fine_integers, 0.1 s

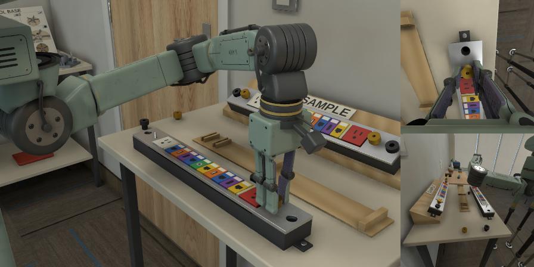R 502 -337 63, 0 0 -100, -100 10 0, 22. Base. Camera 51 -738 438, 55 73 -40, 80 -61 -2
50204,-33679,6342,-21072,23283,73,2206,0,0,0

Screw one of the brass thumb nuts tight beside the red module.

50269,-33754,6342,-21068,23294,-61,3728,-5,-2,0
